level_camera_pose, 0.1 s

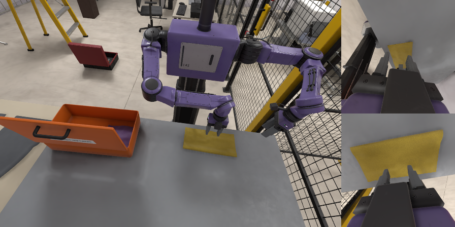R 264 726 452, -2 99 -11, -99 -1 14, 51. L 492 625 410, -30 95 4, -45 -11 -89, 48. Base. Camera 1657, 4 78 62, 100 -4 0
R566681363498599489401499514051 L623656352470595504455489411048 B500500500

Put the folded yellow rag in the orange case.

R566690362498599490401500516051
